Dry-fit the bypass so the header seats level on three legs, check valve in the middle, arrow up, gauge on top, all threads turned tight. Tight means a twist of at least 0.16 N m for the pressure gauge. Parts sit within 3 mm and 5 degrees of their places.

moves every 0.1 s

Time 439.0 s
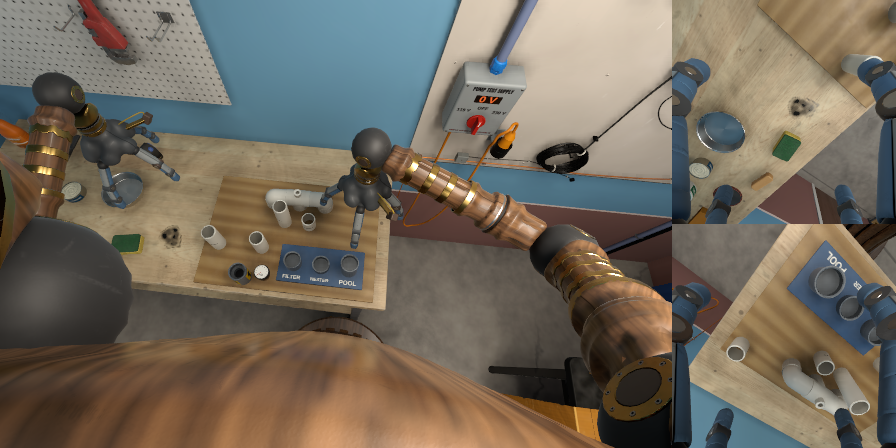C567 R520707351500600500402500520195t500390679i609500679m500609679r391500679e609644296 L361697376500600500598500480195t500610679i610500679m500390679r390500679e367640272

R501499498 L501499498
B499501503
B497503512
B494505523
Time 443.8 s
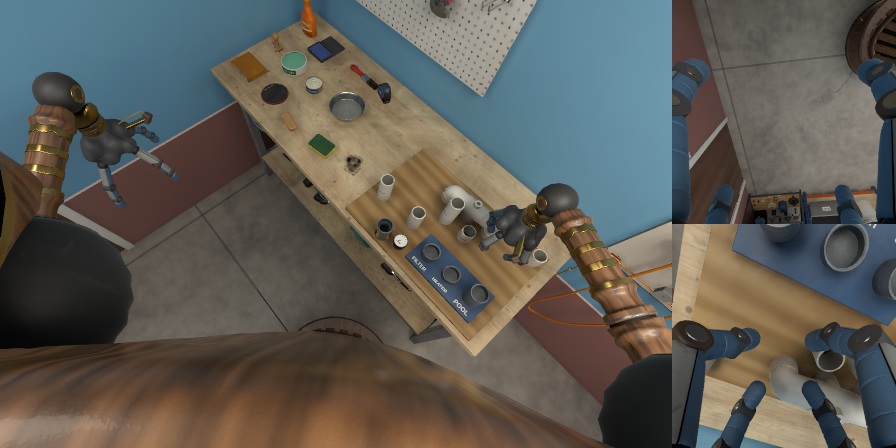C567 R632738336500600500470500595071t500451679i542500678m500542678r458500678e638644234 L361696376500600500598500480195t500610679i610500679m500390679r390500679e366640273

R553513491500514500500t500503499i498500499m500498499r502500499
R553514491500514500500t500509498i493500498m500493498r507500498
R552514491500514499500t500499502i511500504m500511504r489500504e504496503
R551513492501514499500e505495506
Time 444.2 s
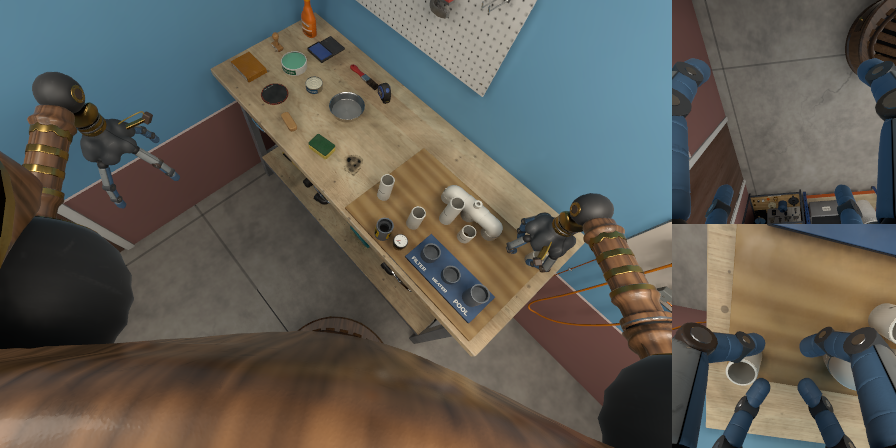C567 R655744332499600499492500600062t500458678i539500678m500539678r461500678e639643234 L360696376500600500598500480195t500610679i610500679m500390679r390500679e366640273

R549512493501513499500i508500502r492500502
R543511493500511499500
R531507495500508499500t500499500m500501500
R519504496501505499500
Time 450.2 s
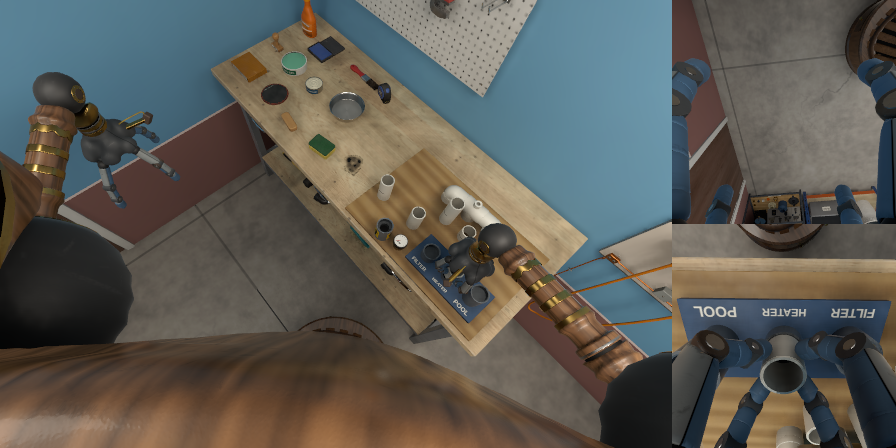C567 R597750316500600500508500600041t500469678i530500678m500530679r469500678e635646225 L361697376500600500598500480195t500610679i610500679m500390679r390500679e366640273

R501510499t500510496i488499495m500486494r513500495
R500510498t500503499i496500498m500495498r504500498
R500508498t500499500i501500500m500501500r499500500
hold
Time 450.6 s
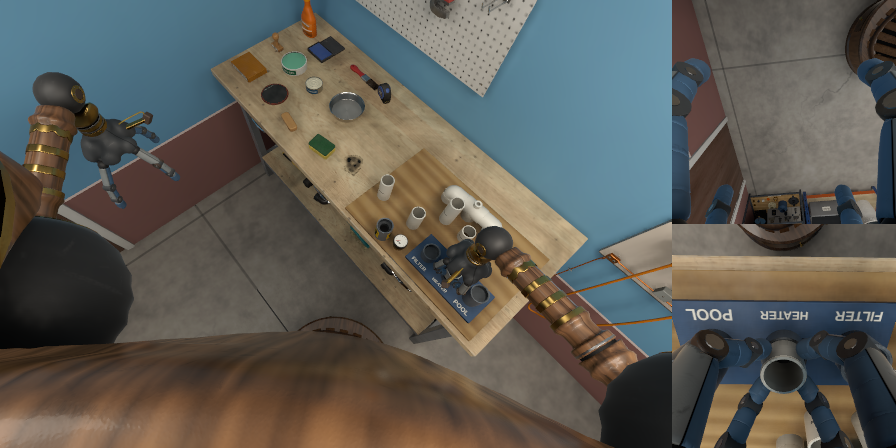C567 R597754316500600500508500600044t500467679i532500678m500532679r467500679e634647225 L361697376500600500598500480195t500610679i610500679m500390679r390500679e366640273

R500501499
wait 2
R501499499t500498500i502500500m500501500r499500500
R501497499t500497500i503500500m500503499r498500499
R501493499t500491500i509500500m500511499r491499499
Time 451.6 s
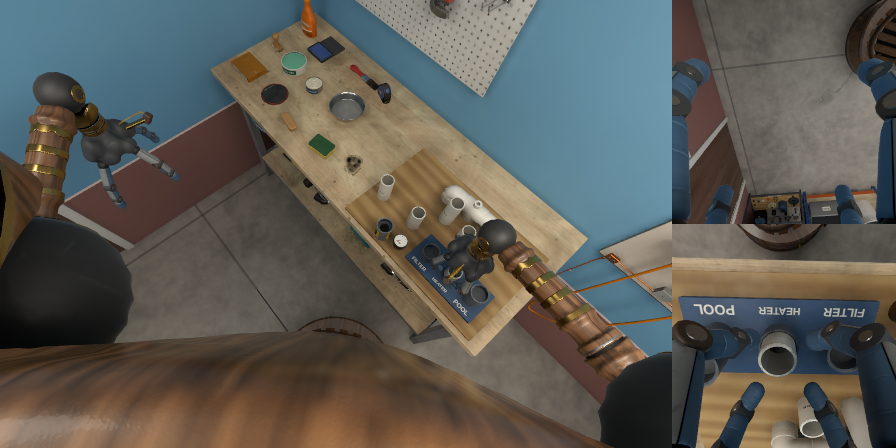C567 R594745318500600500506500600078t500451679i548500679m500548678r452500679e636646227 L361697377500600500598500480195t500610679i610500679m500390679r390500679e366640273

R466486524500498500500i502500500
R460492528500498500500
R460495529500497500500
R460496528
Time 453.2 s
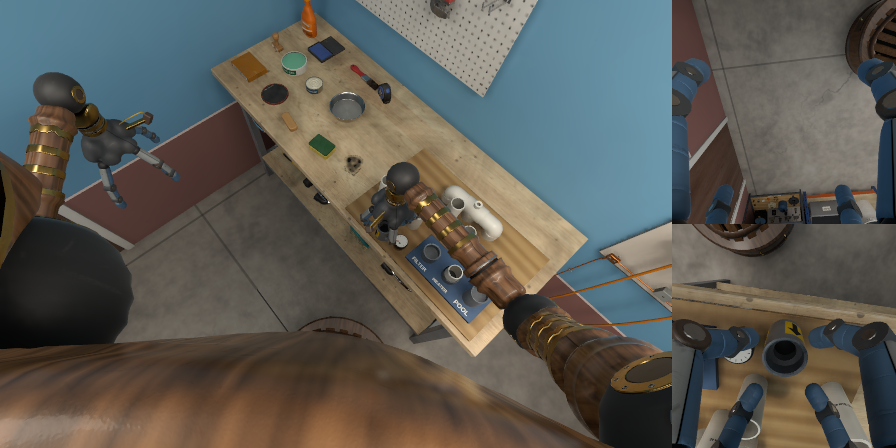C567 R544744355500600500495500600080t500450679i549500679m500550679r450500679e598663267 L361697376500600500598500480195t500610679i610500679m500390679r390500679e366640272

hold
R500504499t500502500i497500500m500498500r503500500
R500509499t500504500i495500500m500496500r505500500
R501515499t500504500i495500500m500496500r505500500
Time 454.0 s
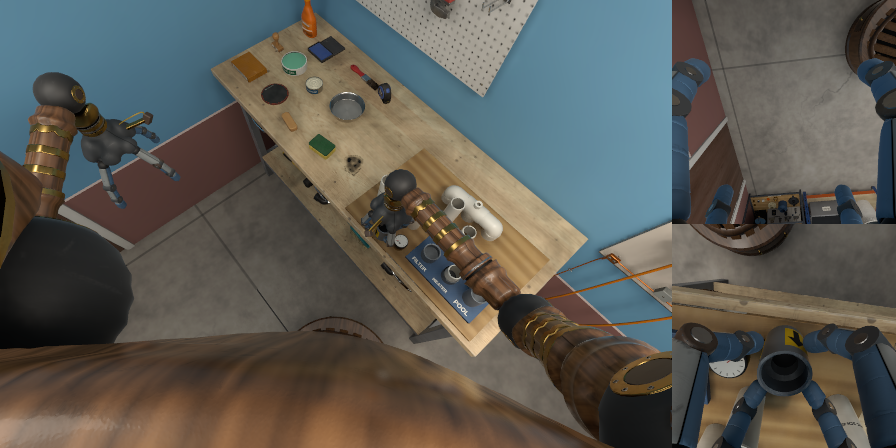C567 R544754356500600500495500600066t500457679i541500679m500543679r459500679e596664267 L361697376500600500598500480195t500610679i610500679m500390679r390500679e367640272

R500501498t500504500i495500500m500496500r505500500
Rt500504500i495500500m500496500r505500500
Rt500504500i495500500m500496500r501500500
Rt500504500i500500499m500496500r499500499
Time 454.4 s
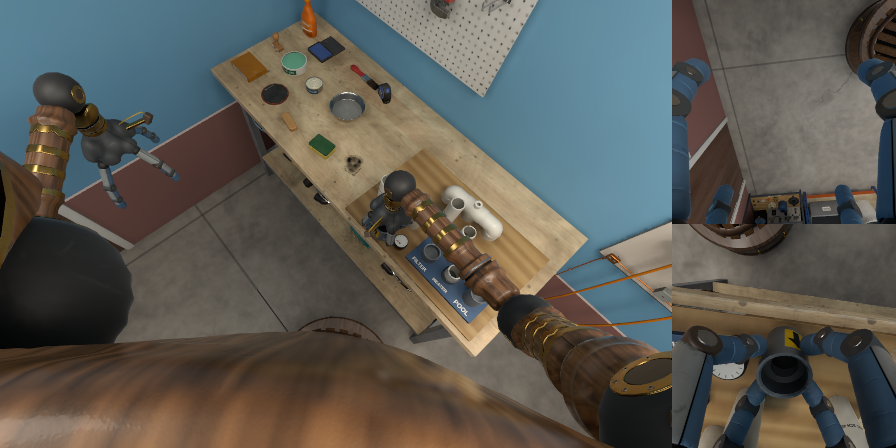C567 R544754355500600500495500600056t500463679i537500680m500539679r462500679e596664267 L361697376500600500598500480195t500610679i610500679m500390679r390500679e367640273

Rt500504500i500500499m500501500r499500499
Rt500501499i494500498m500497499r506500498
Rt500505497i487500496m500489496r512500496
R501499499t500510496i481500493m500482493r518500494
R501493499t500511495i481501492m500482492r519500493
R501486498500501500500m500483493r518501493
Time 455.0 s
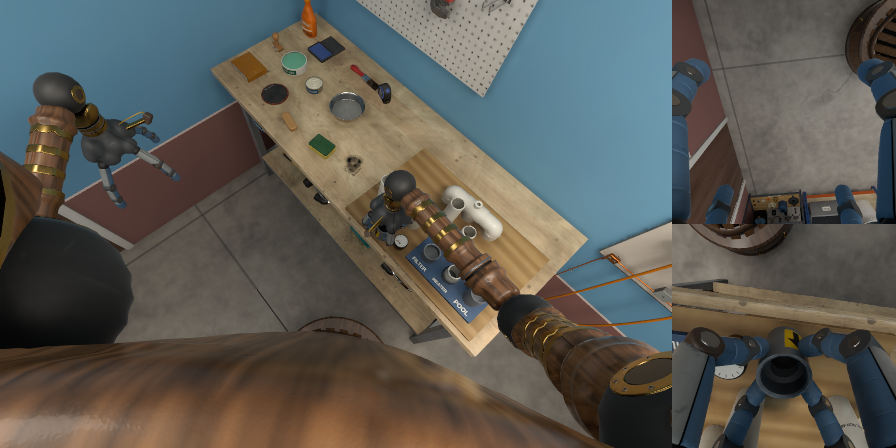C567 R544753355500600500495500600052t500465678i535499679m500537678r463499679e596664267 L361697376500600500598500480195t500610679i610500679m500390679r390500679e367640272

R501472498
R502460498500502500500t500510496e509497502
R509454493500503500500e513497497
R518455486e517497490
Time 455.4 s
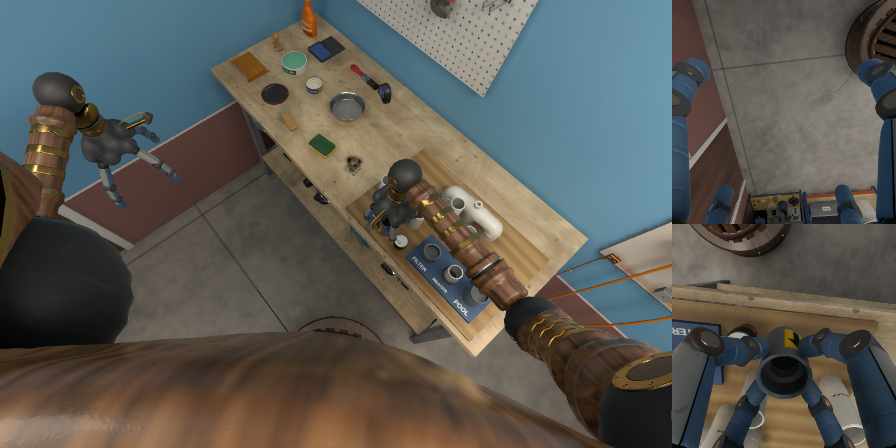C567 R545737354500600501498499600052t500465678i535500679m500537678r463499678e600663265 L361697376500600500598500480195t500610679i610500679m500390679r390500679e367640272

R528467479500502500500e532490488
R537483473499503500500e550480489
R542494469499503500500e550479483
R544499467499502500500e539484473
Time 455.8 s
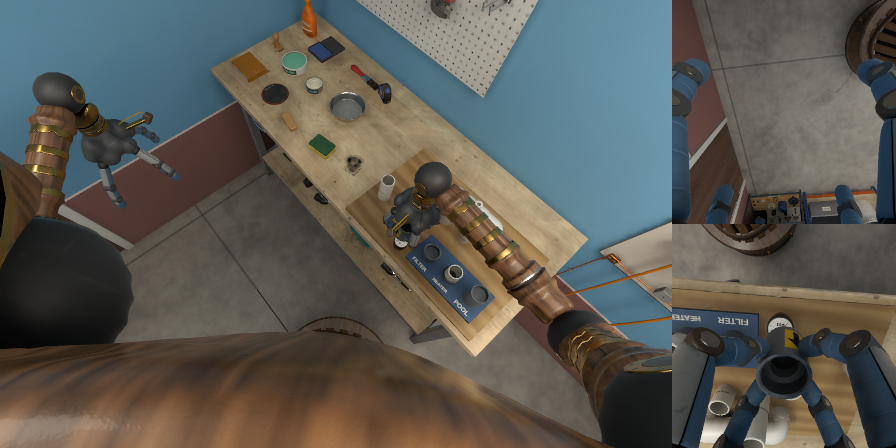C567 R557728346501600501502499600052t500465678i535500679m500537678r463499678e618657257 L361697376500600500598500480195t500610679i610500679m500390679r390500679e367640273

R544501467499502500500m501483493r519502493
R544502466498503500500
R544502466499503500500
R545501466499502500500
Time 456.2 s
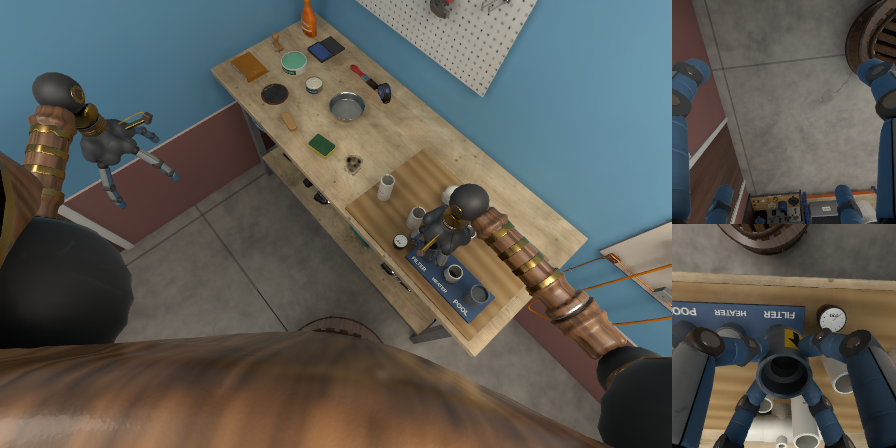C567 R577729330501600501506499600052t500465678i535500679m501537678r464500679e631650240 L361697376500600500598500480195t500610679i610500679m500390679r390500679e366640273

R543501467499502500500
R540501470499503500500
R531501476
R521500484
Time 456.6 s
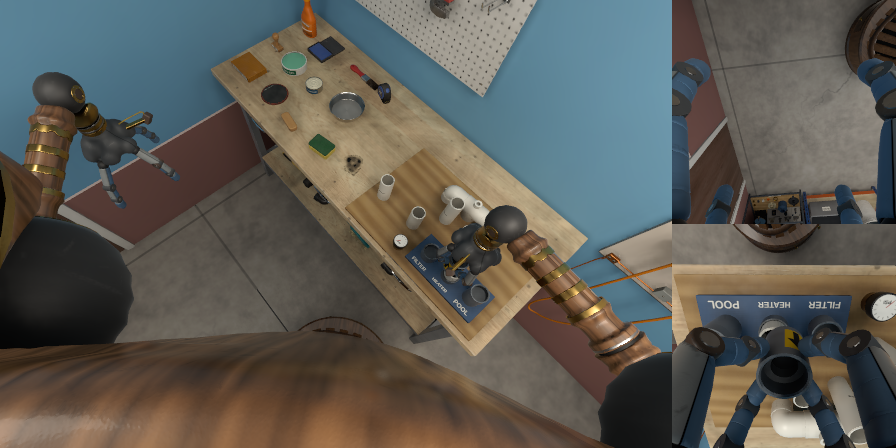C567 R594730318500600501509499600052t500465678i535499679m501537678r464500679e640642225 L361696377500600500598500480195t500610679i610500679m500390679r390500679e366640273

R511500491
hold
hold
hold
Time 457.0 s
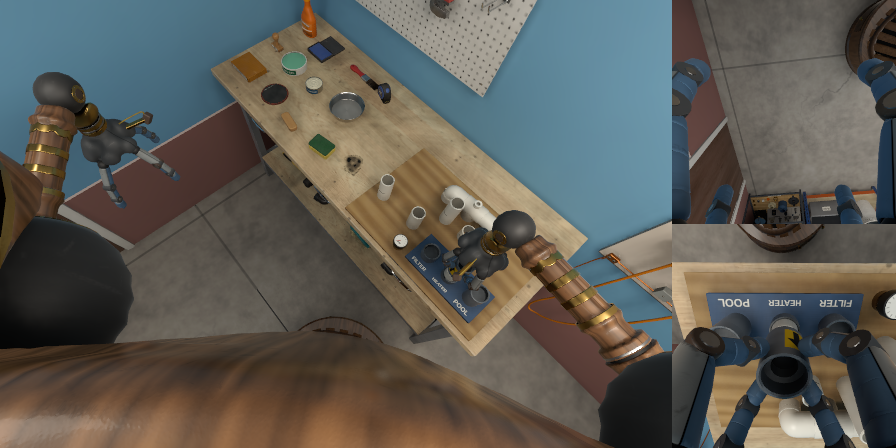C567 R596730316500600500509500600052t500465678i535499679m501537678r464500679e641641223 L361697377500600500598500480195t500610679i610500679m500390679r390500679e366640273

R501500499500501500500
R502504498i483502493r519502492
R502509498
R501512498
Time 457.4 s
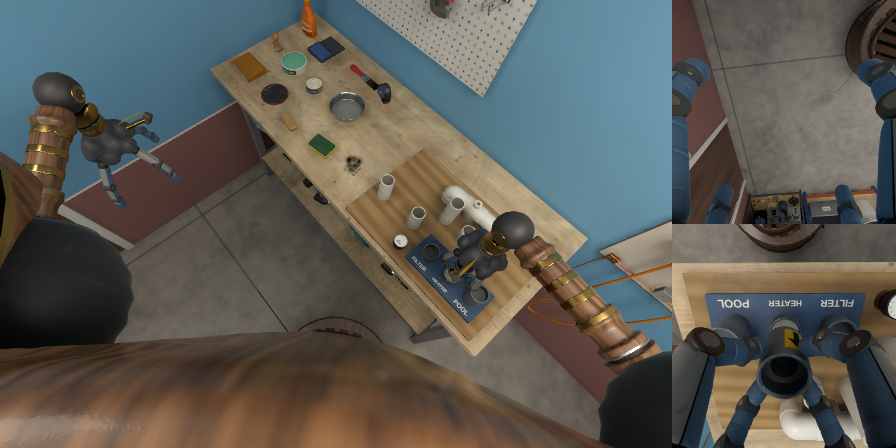C567 R597732315500600500510500600052t500465678i535500679m501537678r464500679e640641223 L361697376500600500598500480195t500610679i610500679m500390679r390500679e366640273

R500512499
R500512499
R501512499t500507497i487501495m500487495r515501494
R500510499t500502499i495500498m500495498r505500498
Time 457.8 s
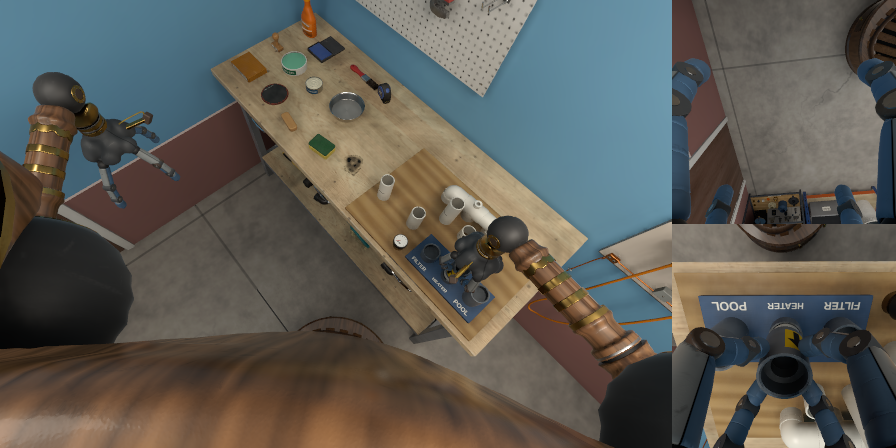C567 R597738315501600500510500600052t500465678i535500679m501537678r463500679e639643223 L361697376500600500598500480195t500610679i610500679m500390679r390500679e366640273

R500508498t500499500i501500500m500501500r499500500
R501505498
hold
Rr501500500
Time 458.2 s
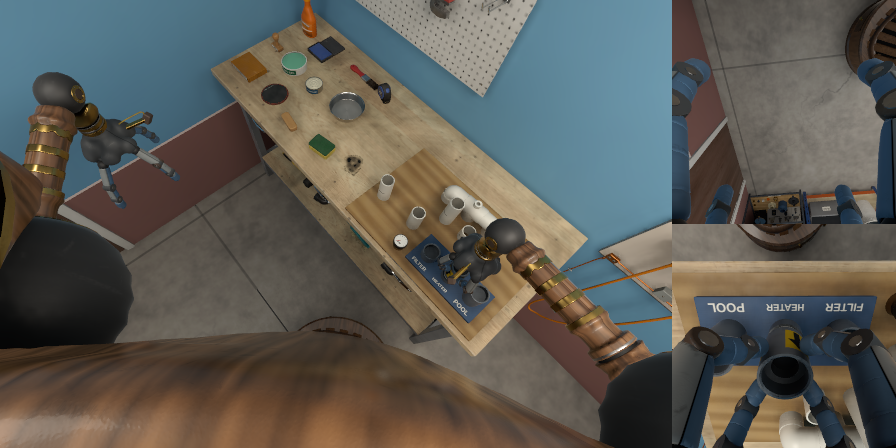C567 R597740316500600500510500600056t500464678i537500679m501539679r462500679e639643224 L361697376500600500598500480195t500610679i610500679m500390679r390500679e366640273

Rm500498500
Rt500497500i502500500m500501500r498500500
R501499499t500490500i510500499m500508499r491500499
R501497498t500487500i515500499m499513499r486500499
R500491498t500491501i511500500m499510500r490500500
R501484500t500501501i500500501m499499501r500500501
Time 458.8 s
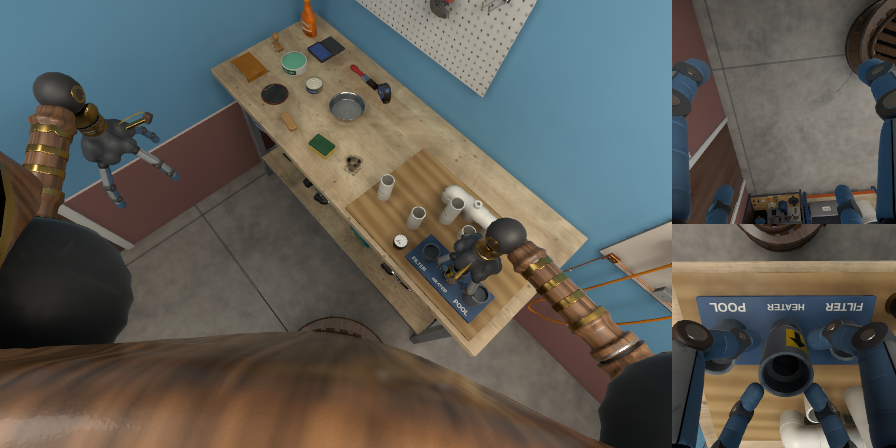C567 R597739315501600500510500600076t500453678i548500678m500548678r452500678e639643223 L361697376500600500598500480195t500610679i610500679m500390679r390500679e366640273

R504472504500499500500
R507464511t500503500m500495500
R516471525500499500500
R524485539
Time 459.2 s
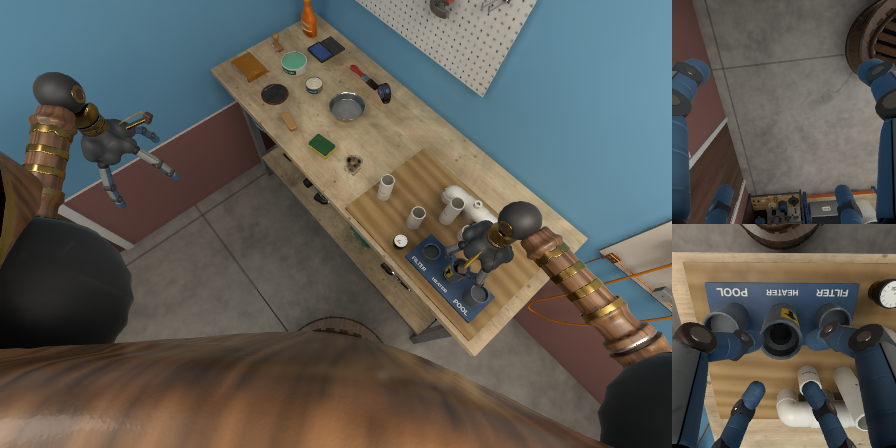C567 R600726322501600500509500600070t500455679i545500679m500545679r454500679e643640228 L361697377500600500598500480195t500610679i610500679m500390679r390500679e366640274

R526501545500499501500
R525514545
R523526540
R519535534501499499500
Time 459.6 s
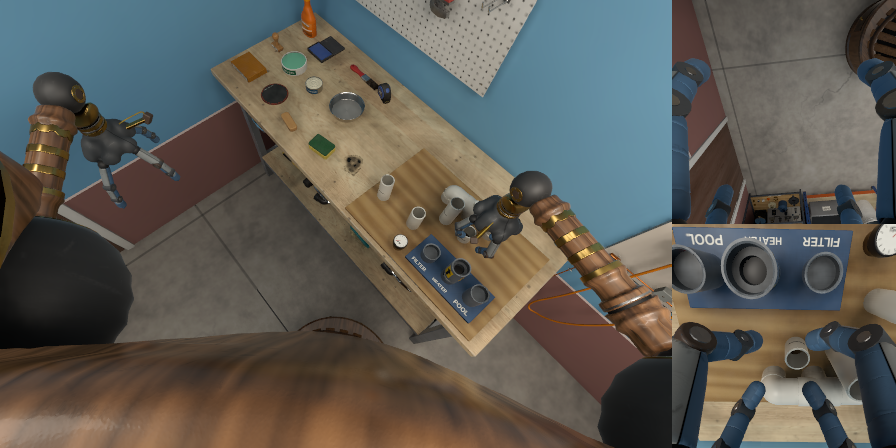C567 R611731341499600499508501600070t500455679i545500679m500545679r454500679e641641243 L361697376500600500598500480195t500610679i610500679m500390679r390500679e366640273

R513540526
R509539519
R505530511502499499500
R504519506
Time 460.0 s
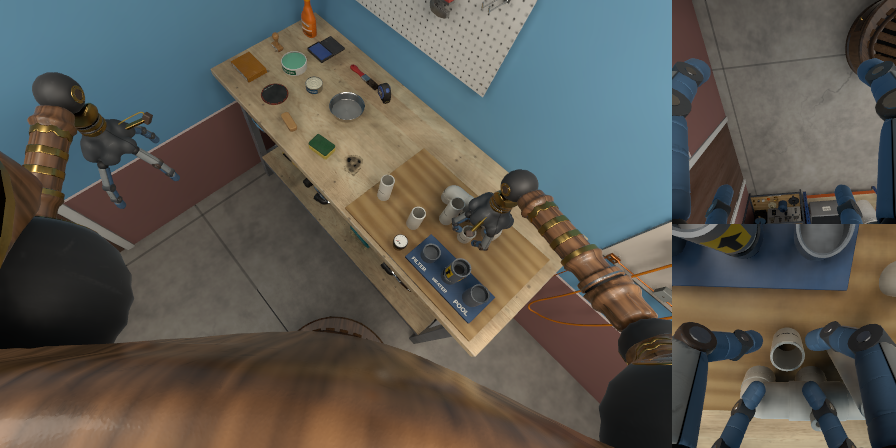C567 R615747350500600499506501600070t500455679i545500679m500545679r454500679e636644253 L361697376500600500598500480195t500610679i610500679m500390679r390500679e366640272

R502509502
hold
hold
R501503498500500500500t500503500i496500500m500497500r504500500
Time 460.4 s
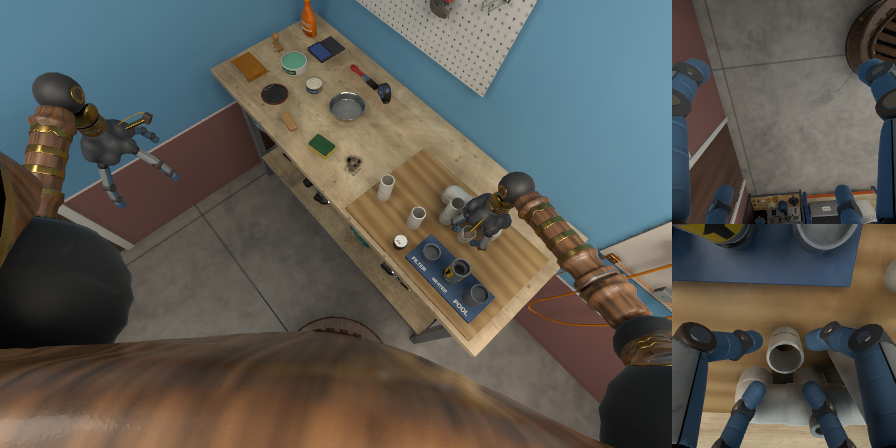C567 R615749351500600500506500600070t500455679i545500679m500545679r454500679e635645254 L361697376500600500598500480195t500610679i610500679m500390679r390500679e366640273

R501508499t500505500i494500500m500495500r506500500
R500513499t500505500i494500500r506500500
R500516499t500505500i494500500m500495500r506500500
R500513499t500505500i494500500m500495500r506500500
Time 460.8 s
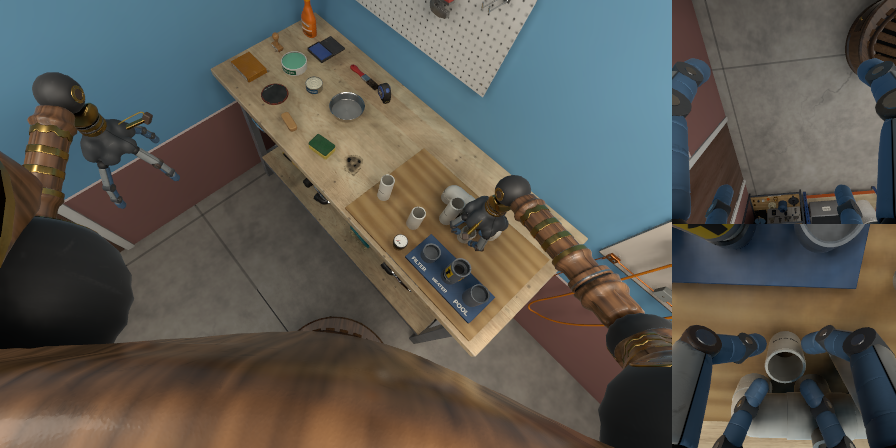C567 R615755351500600500506500600059t500461679i539500679m500540679r461500679e633646256 L361697376500600500598500480195t500610679i610500679m500390679r390500679e366640273

R500508499t500505500i494500500m500495500r506500500
R500504499t500505500i494500499m500495500r506500499
Rt500505500i494500499m500495500r506500499
Rt500505500i494500500m500495500r506500500
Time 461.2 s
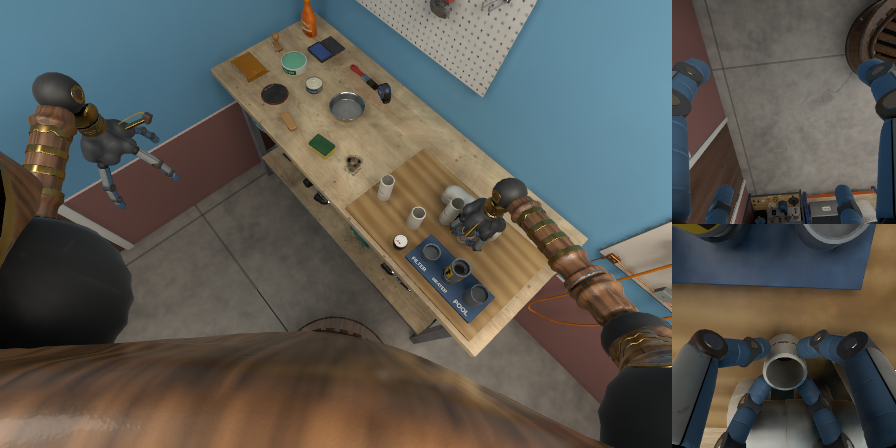C567 R615757351500600500506500600047t500468679i532500679m500535679r467500679e632647256 L361697376500600500598500480195t500610679i610500679m500390679r390500679e366640273

Rt500505500i500501500m500500499r501500500
Rt500502499i496501498m500496498r504500498
Rt500506497i489500495m500489496r511500495
R501499499t500509495i483499492m500482493r518500492
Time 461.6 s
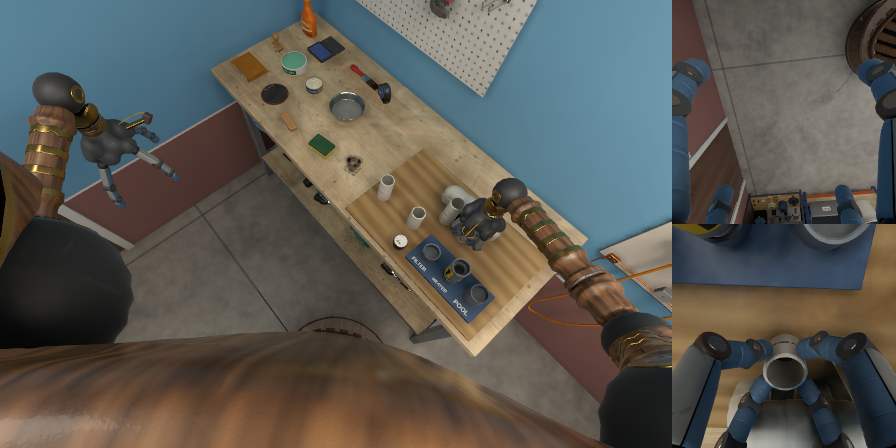C567 R615757351500600500506500600044t500470679i531500679m500534679r468500679e632647256 L361697376500600500598500480195t500610679i610500679m500390679r390500679e366640273

R501493499t500511494i481500491m500480491r519501491
R501486498e507494500
R500474498m500482492e511491498
R500463498500501500500e513490495
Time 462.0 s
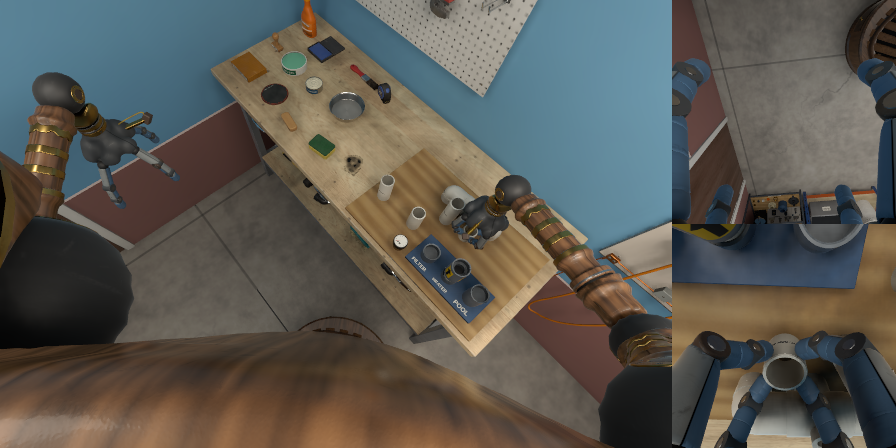C567 R615751351500600500506500600042t500471678i531499678m500533679r469500679e635645254 L361697376500600500598500480195t500610679i610500679m500390679r390500679e366640272

R498455494
R495453488
R491456479
R486462470500501501500
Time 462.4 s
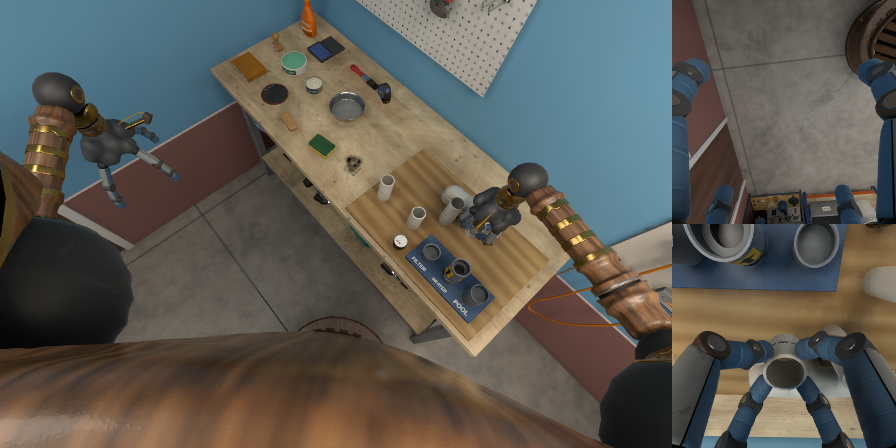C567 R613731346501600501507499600042t500471678i531499678m500533679r469500679e641641247 L360697376500600500598500480195t500610679i610500679m500390679r390500679e366640272

R482469463e507495472
R480475459499501500500e506495472
R479479457
R479481457
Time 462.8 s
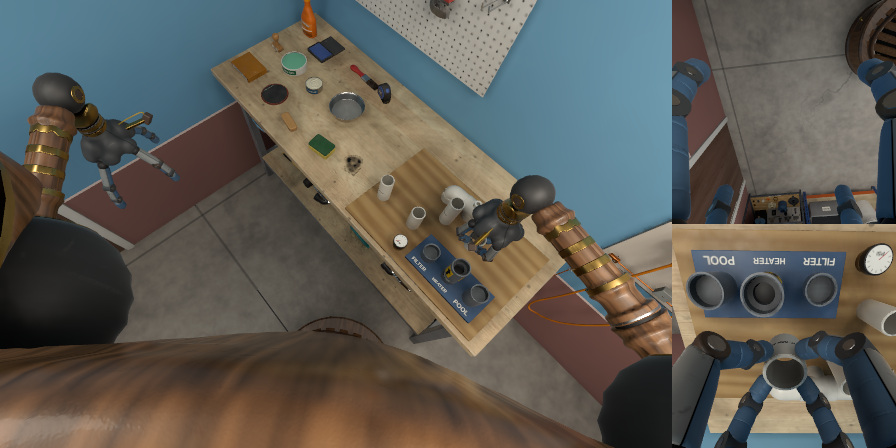C567 R604720330501600501508499600042t500471678i531499678m500533679r469500679e643640233 L361697376500600500598500480195t500610679i610500679m500390679r390500679e366640273

R480488460499501501500
R483497465
R489506477
R496510490
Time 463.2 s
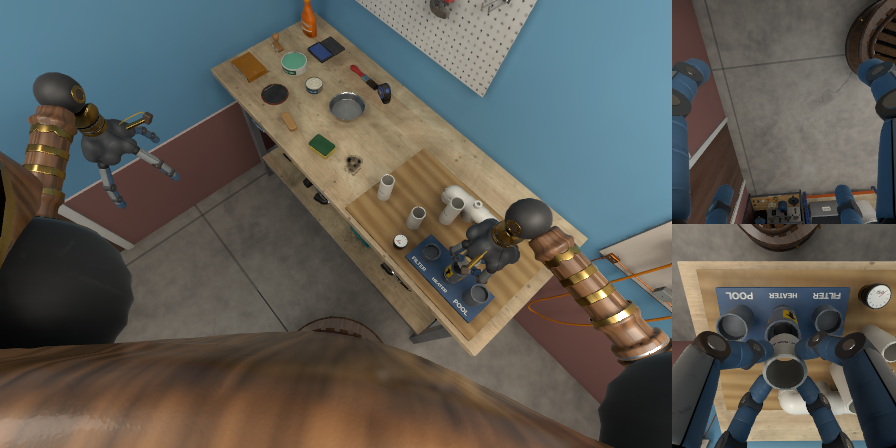C567 R597718316500600501509499600042t500471678i531499678m500533679r469500679e643639222 L361697377500600500598500480195t500610679i610500679m500390679r390500679e366640274

R500508497
hold
hold
R500499498t500510496i482502492m499482492
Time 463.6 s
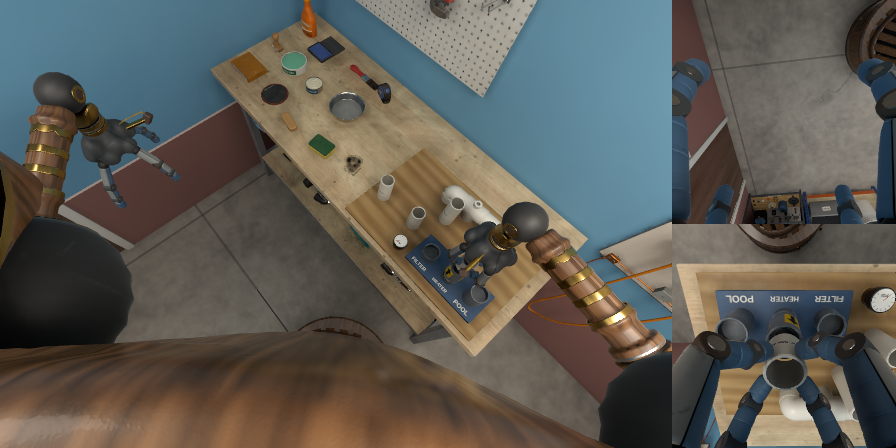C567 R597720315500600500509500600042t500471678i531499678m500533679r469500679e642639222 L361697376500600500598500480195t500610679i610500679m500390679r390500679e366640273

hold
hold
R501505499
R502510499
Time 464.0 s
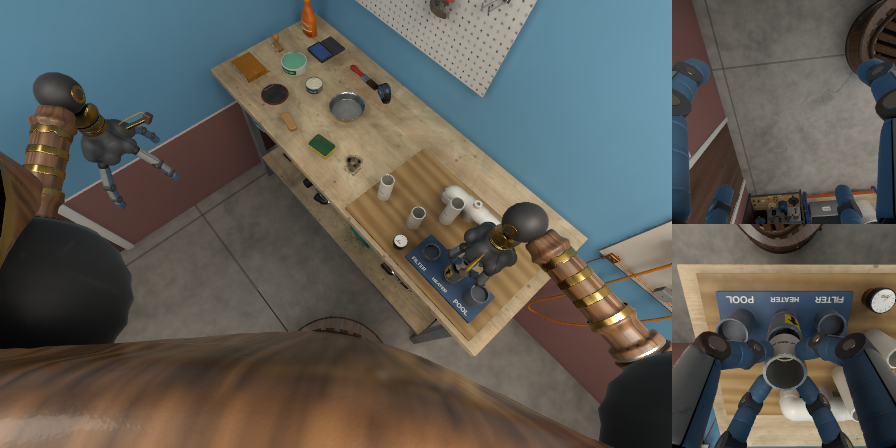C567 R597720315500600500509500600042t500471678i531500678m500533679r469499679e642639222 L361697377500600500598500480195t500610679i610500679m500390679r390500679e366640273

R501512499
R501512498
R501513498
R501512498t500508497i486501494m500486494r514502494
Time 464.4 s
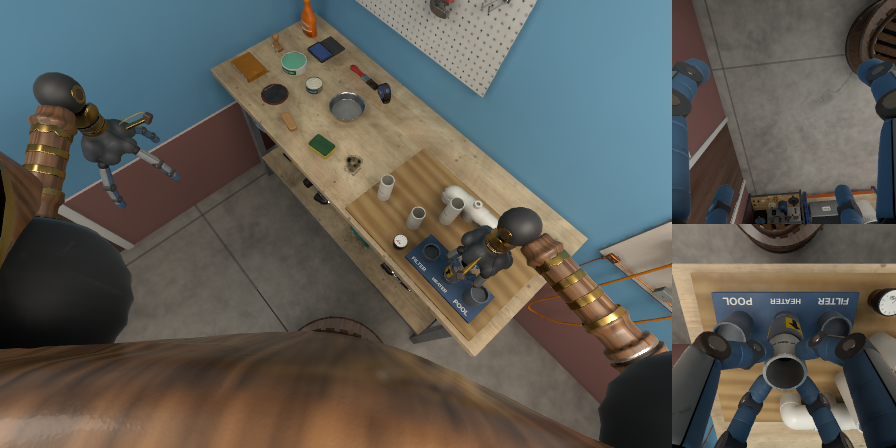C567 R597726315500600500509500600042t500471678i531500678m500533679r469499679e641640222 L361697376500600500598500480195t500610679i610500679m500390679r390500679e366640273

R500510499t500503499i495500498m500495498r505501498
R500509499t500499500i501500500m500501500r499500500
R501505499t500499500i501500500m500501500r499500500
hold
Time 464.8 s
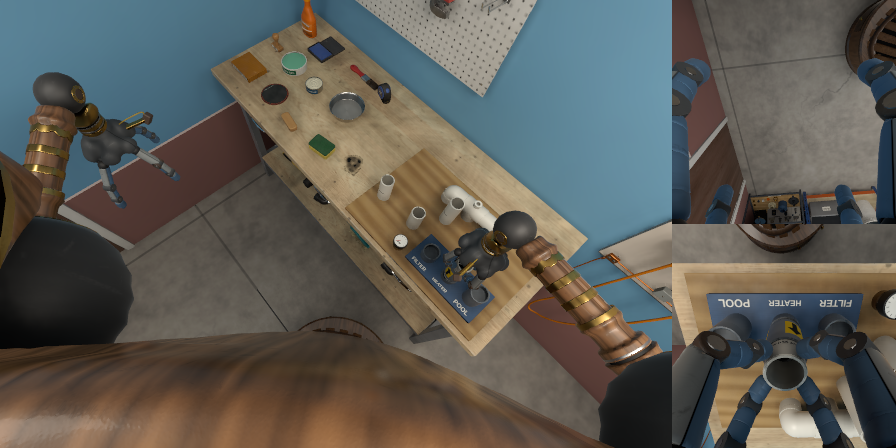C567 R597730315500600500509500600046t500469679i532500679m500535679r467500679e641641222 L361697376500600500598500480195t500610679i610500679m500390679r390500679e366640273

hold
hold
Rt500500499
hold
R501501498r501500499
Ri499500499m500499499
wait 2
Rm500498500
Rt500497501i503500500m500502500r497500500
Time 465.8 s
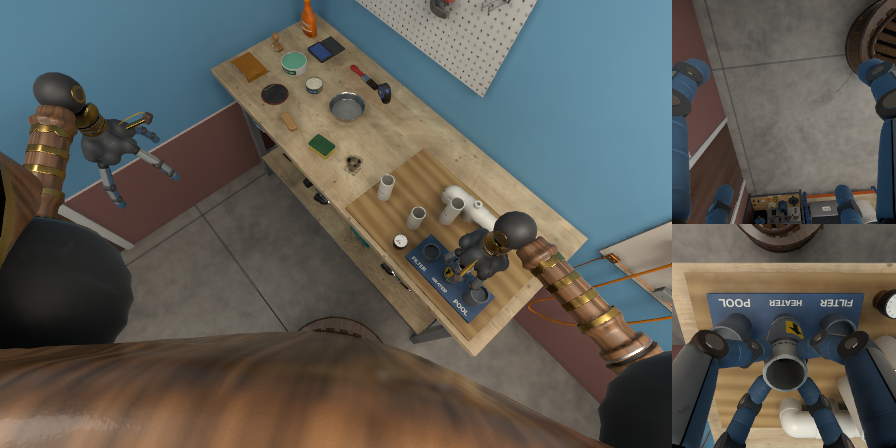C567 R597730315500600500509500600047t500469678i533500678m500535679r467500679e641641222 L361697376500600500598500480195t500610679i610500679m500390679r390500679e366640273

R500499499t500490501i510500500m500509500r490500500
R500497499t500487501i514500500m500514500r486500500
R501493499i510500500m500509500r491500500
R501487499i504500500m500503500
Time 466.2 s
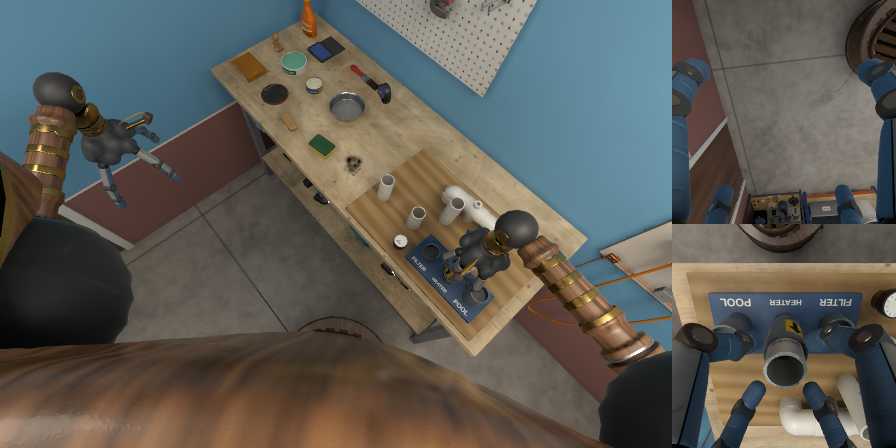C567 R597728315500600500509500600071t500456679i545500678m500546679r455500678e641641222 L361697376500600500598500480195t500610679i610500679m500390679r390500679e366640273

R501476502m500499500
R502469508
R502474523
R503486538
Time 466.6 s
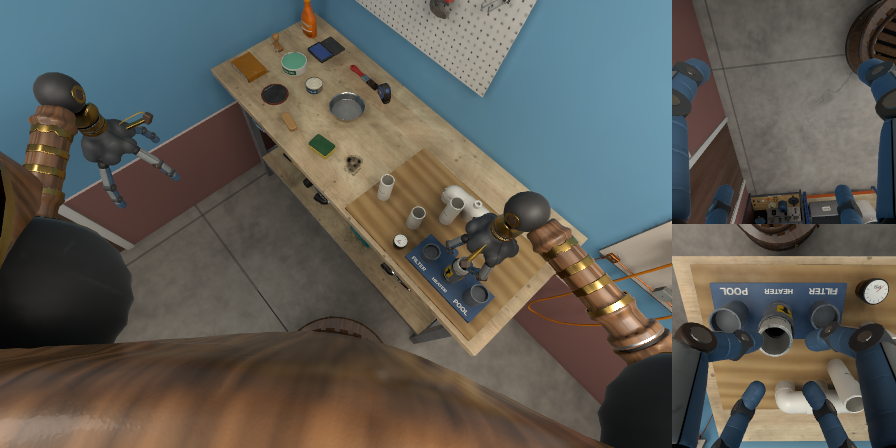C567 R598717323500600500509500600070t500455679i545500678m500545679r455500679e643640227 L361697377500600500598500480195t500610679i610500679m500390679r390500679e366640274

R504500546
R505511547
R505516546
R506517545
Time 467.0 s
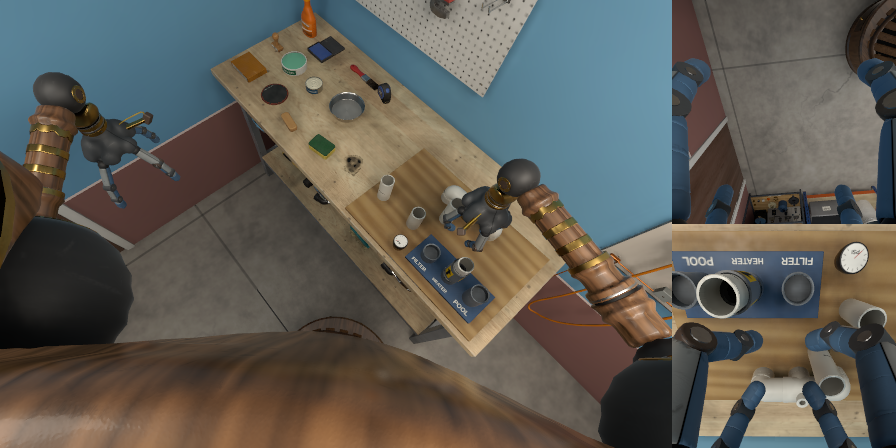C567 R600722343500600499509501600070t500455679i545500678m500545679r455500679e639643245 L361697376500600500598500480195t500610679i610500679m500390679r390500679e366640273

R505516545
R505516545
R505515541e491496541
R505513536
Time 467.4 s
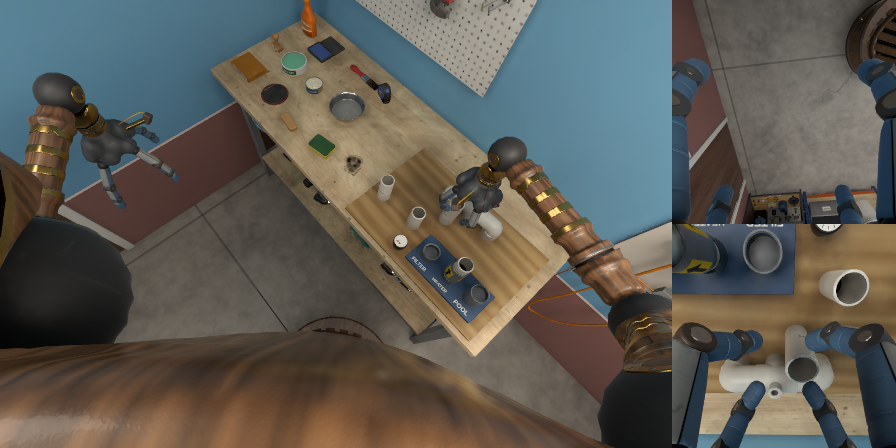C567 R601729363500600499509501600070t500455679i545500678m500545679r455500679e635643263 L361697376500600500598500480195t500610679i610500679m500390679r390500679e366640273

R504509526
R503505515
R503501505
R502500500
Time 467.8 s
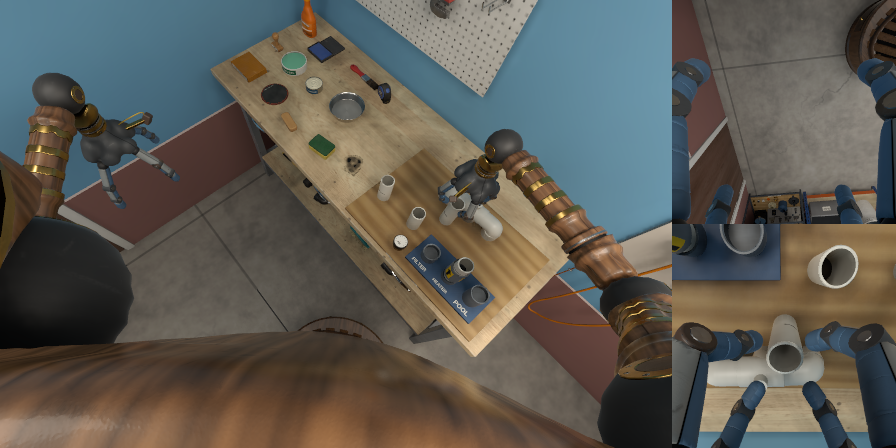C568 R602731369500600500509500600070t500455679i545500678m500545679r455500679e633642270 L361697376500600500598500480195t500610679i610500679m500390679r390500679e366640272

hold
R501500498
Rt500503499i498500500m500498500r502500500
R501504499t500506499i496500500m500496500r504500500
